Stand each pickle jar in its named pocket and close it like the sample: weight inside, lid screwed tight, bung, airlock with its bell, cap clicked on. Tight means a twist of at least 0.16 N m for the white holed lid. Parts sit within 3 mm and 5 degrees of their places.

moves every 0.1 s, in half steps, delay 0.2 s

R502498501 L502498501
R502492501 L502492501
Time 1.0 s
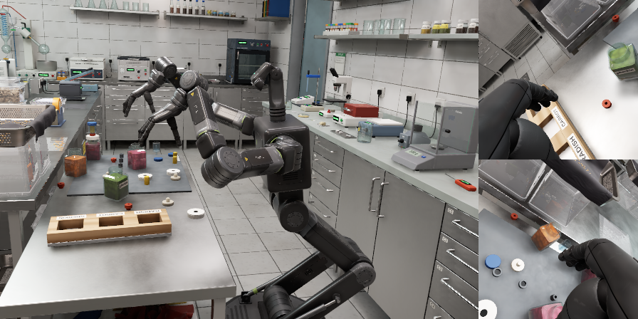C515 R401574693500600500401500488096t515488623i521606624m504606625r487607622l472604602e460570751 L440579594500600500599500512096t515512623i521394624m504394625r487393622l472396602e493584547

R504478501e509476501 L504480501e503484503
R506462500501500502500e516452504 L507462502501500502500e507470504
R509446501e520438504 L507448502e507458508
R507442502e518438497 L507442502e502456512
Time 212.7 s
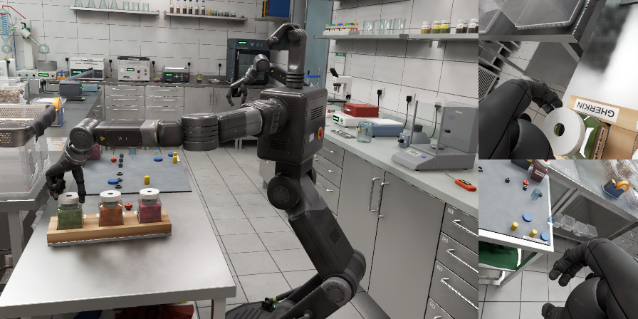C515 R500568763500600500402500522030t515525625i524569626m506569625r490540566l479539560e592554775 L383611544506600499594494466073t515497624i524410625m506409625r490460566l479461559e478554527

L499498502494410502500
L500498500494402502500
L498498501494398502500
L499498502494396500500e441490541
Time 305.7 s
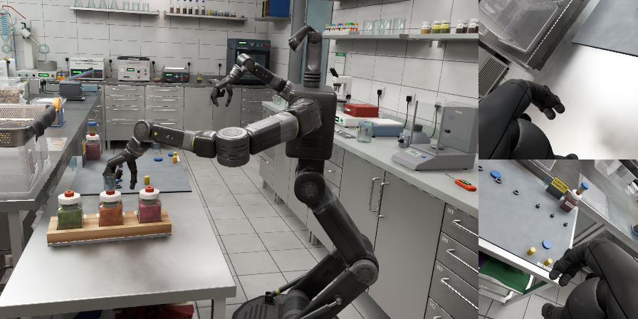C515 R483568759500600500401500490030t515525625i524569626m506569625r490540566l479539560e567554798 L407617595500600500597500477054t515488624i524419626m506419625r490459566l479461560e500569550

B517465452
B520458443
B522452435
B523448428
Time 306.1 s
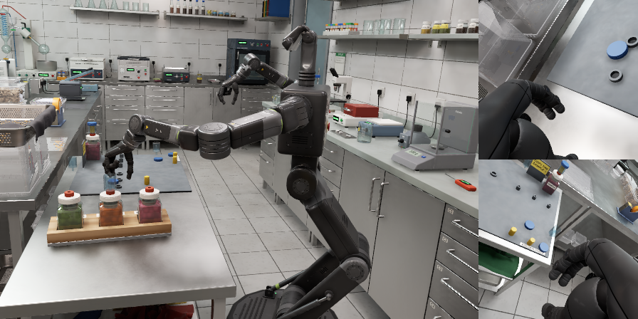C515 R490568777500600500400500500030t515525625i524569626m506569625r490540566l479539560e578554809 L398617621500600500595500468054t515488624i524419626m506419625r490459566l479461560e485569569

B525445424
B525444423
B525445424
B524447427
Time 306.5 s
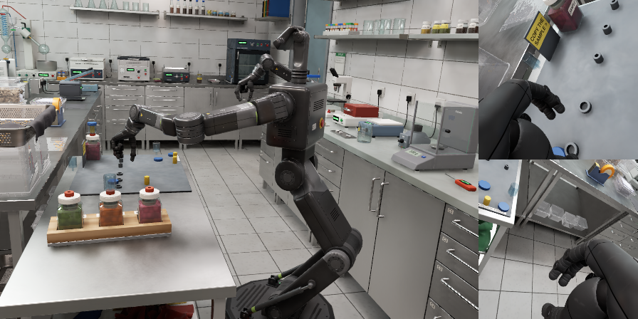C515 R510568815500600500402500521030t515525625i524569626m506569625r490540566l479539560e602554827 L388617682500600500586500449054t515488624i524419626m506419626r490459566l479461560e462569612

B522450431
B520456440
B518463448
B514471459
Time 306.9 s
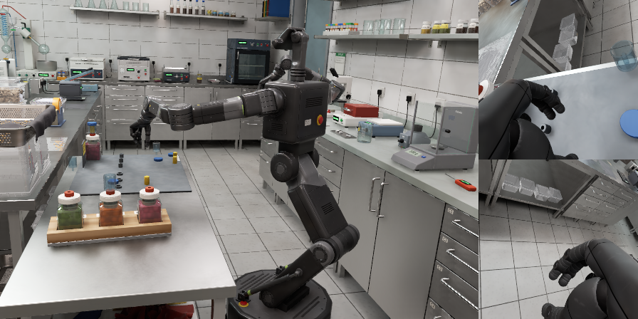C515 R543568853500600500410500543030t515525625i524569626m506569625r490540566l479539560e632554840 L392617753500600499571499429054t515488624i524419626m506419626r490459566l479461560e448569660

B510479470
B506487482
hold
hold
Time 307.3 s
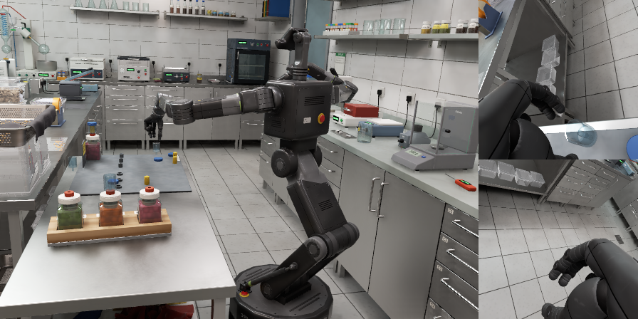C515 R561568866500600500415500553030t515525625i524569626m506569625r490540566l479539560e651554845 L400617784500600499562499422054t515488624i524419626m506419625r490459566l479461560e445569690

hold
hold
hold
hold
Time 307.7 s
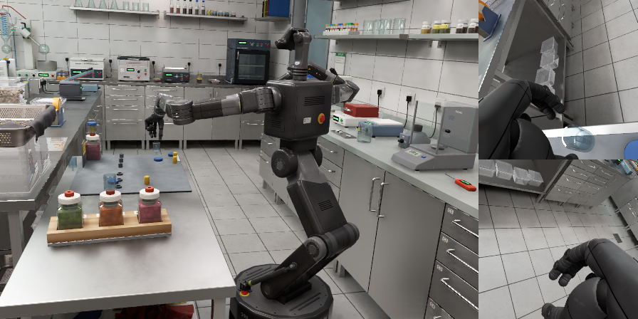C515 R562568866500600500416500554030t515525625i524569626m506569625r490540566l479539560e652554845 L400617784500600500562500422054t515488624i524419626m506419625r490459566l479461560e445569693

hold
L501498498
hold
hold
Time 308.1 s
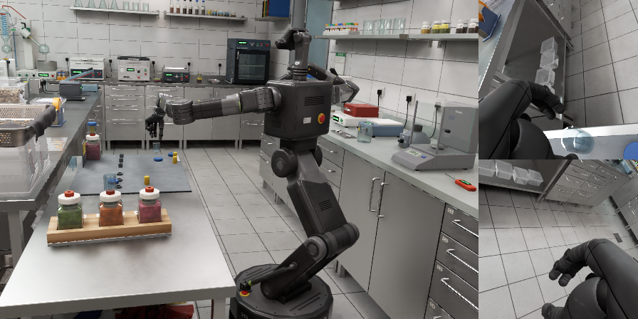C515 R562568867500600500416500554030t515525625i524569626m506569625r490540566l479539560e652554845 L401617785500600500562500422054t515488624i524419626m506419626r490459566l479461560e445569693

hold
L497514497500502500500
L494532495
L496542495500502500500
L499540498
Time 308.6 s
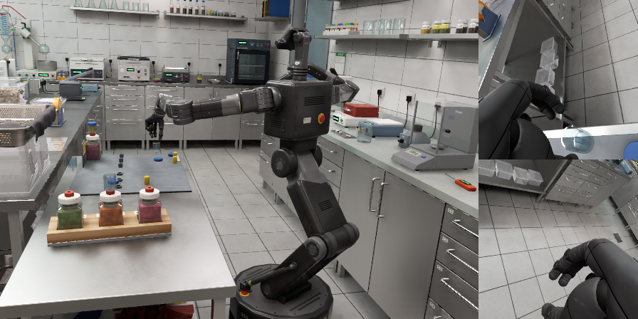C515 R562568867500600500416500554030t515525625i524569626m506569625r490540566l479539560e652554845 L400618785500600500562500421054t515488624i524419626m506419626r490459566l479461560e445569693

L501536498
L502530499
hold
L500504500
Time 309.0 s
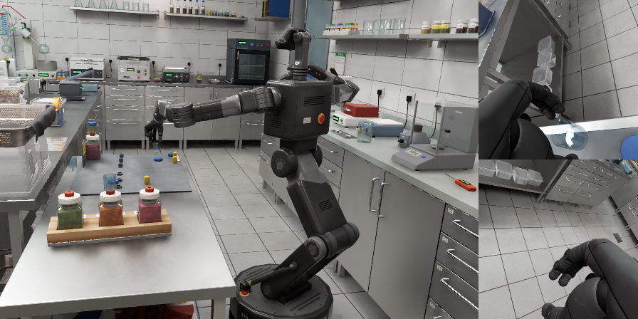C515 R562568866500600500416500554030t515525625i524569626m506569625r490540566l479539560e652554845 L400626784500600500561499421054t515488624i524419626m506419626r490459566l479461560e446573693

L499498498
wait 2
Lt500495500i500505500m500505500
hold
Lt500495500i500505500m500505500
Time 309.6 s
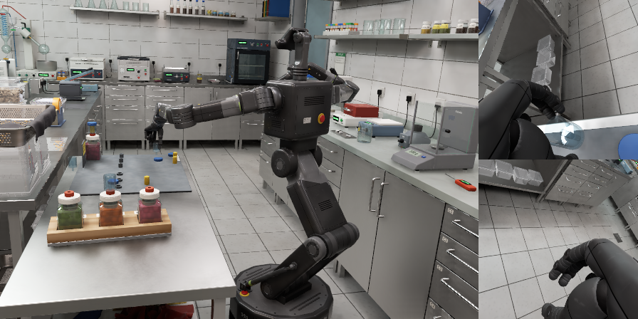C515 R562568867500600500416500554030t515525625i524569626m506569625r490540566l479539560e652554845 L400628784500600500561500421054t515488624i524419626m506419626r490459566l479461560e446574693

Lt500496500i500506500m500505500
Lt500496500i500506500m500505500
Lt500496500i500506500m500505500
Lt500496500i500506500m500505500
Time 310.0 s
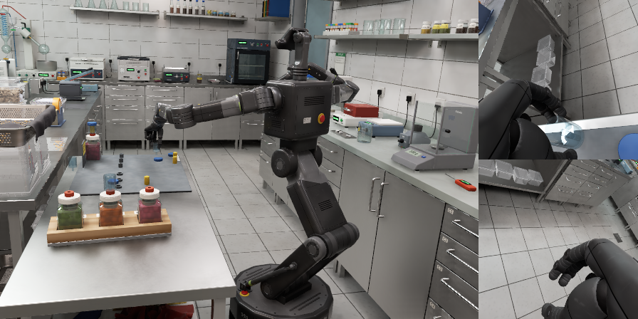C515 R562568867500600500416500554030t515525625i524569626m506569625r490540566l479539560e652554845 L400628784500600500561500421040t515481624i524427626m506426626r490459566l479461560e446574693

Lt500496500i500506500m500505500
Lt500495500i500506500m500505500
Lt499500500i500501500m500505500
Lt500497499i499503499m500501499
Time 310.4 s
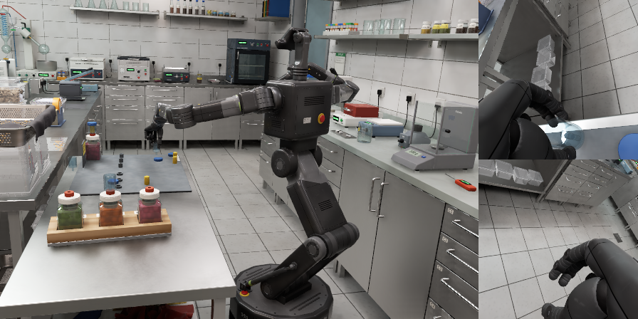C515 R562568867500600500416500554030t515525625i524569626m506569625r490540566l479539560e652554845 L400628784500600500561500421031t515478625i524433626m506432626r490459566l479461560e446574693

Lt501492498i499505498m500502498r500500499l500500499
Lt501491498r500500497l501500497
hold
Lr500500497l501499497
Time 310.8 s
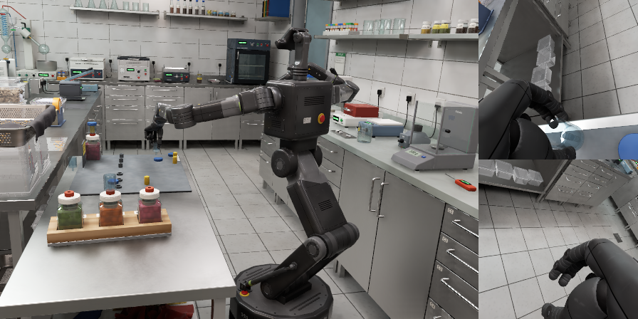C515 R562568867500600500416500554030t515525625i524569626m506569625r490540566l479539560e652554845 L400628784500600500561500421030t515478624i524434625m506433625r490459565l478461559e446574693

Lr500500497
hold
Li499505499m500503500r500500497l500499498
Lr500499498
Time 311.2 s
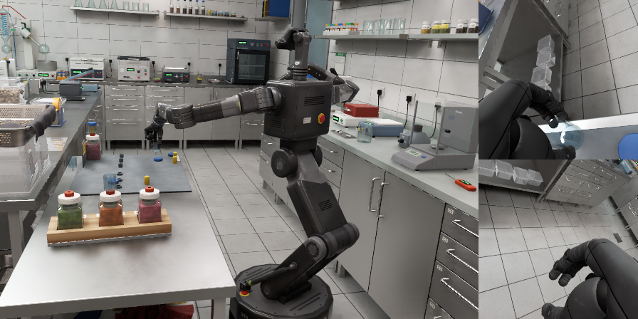C515 R562568867500600500416500554030t515525625i524569626m506569625r490540566l479539560e652554845 L400628784500600500561500421030t515478624i524434625m506433625r490459561l479460555e446574693

Lt501492499r500499498l500499498
Lm500503499
hold
L501496498r500499499l500500499
